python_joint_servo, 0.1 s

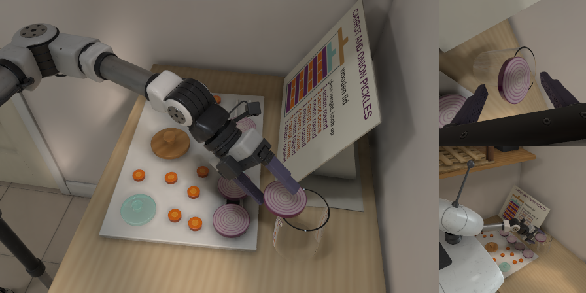R joints -87 88 88 113 96 40 -96, 798 159 133, 74 -31 -60, 55 -23 80, 86. Torso joints 605. Base. Camera 765 -260 717, -11 66 -75, 99 15 -1
arm.servo_j([-1.513, 1.532, 1.540, 1.978, 1.681, 0.690, -1.676])
arm.gripper.move(0.086)
torso.move(0.605)
base.move(0.000, 0.000, 0.000)

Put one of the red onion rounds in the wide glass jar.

arm.servo_j([-1.626, 1.341, 1.573, 2.040, 1.792, 0.458, -1.589])
